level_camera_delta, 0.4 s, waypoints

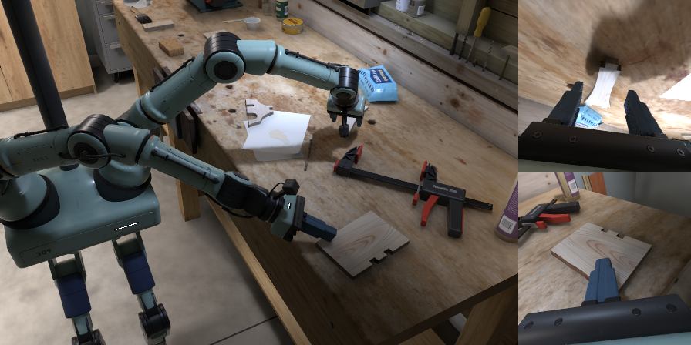R 150 707 682, 90 40 -16, -17 0 -99, 0. L 256 696 1131, 21 80 56, -94 1 34, 62. Camera 744, 0 62 78, 100 0 0

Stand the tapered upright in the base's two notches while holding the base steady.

L493498503496483502500
